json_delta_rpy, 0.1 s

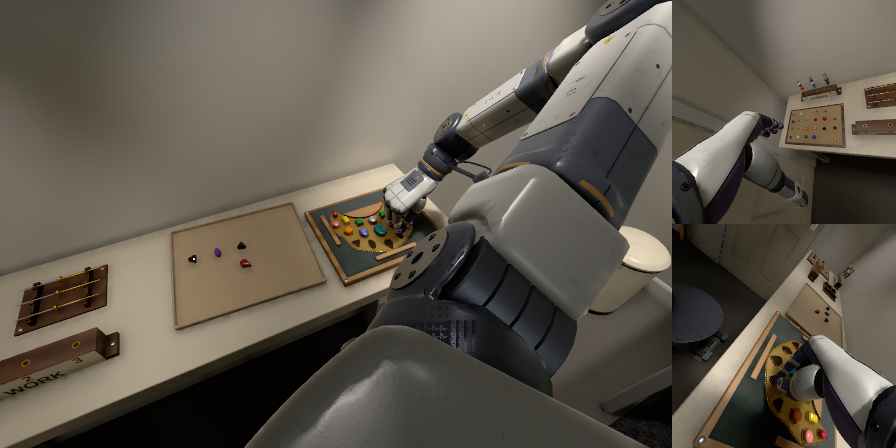R 221 -564 44, 1 0 -100, 57 82 0, 0, tips 14 42 124, 16 53 125, 7 44 67, -10 41 60, -21 41 54. L 566 266 377, 0 0 -100, -100 0 0, 96, tips 15 12 123, 21 -106 124, 4 -106 125, -13 -107 122, -28 -104 102. Head -59 46. Camera 89 -65 567, 36 -60 -72, -86 -51 0

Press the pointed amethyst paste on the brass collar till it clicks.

{"right": {"position": {"x": -0.1, "y": 0.1, "z": 8.0}, "thumb": {"thumb_x": 0.0, "thumb_y": -7.6, "thumb_z": 1.1}, "index": {"index_x": -1.0, "index_y": 6.1, "index_z": 1.0}, "middle": {"middle_x": 0.2, "middle_y": -0.8, "middle_z": 1.1}, "ring": {"ring_x": -0.9, "ring_y": -0.3, "ring_z": 2.0}}, "left": {"position": {"x": -0.1, "y": 0.0, "z": 0.0}}}
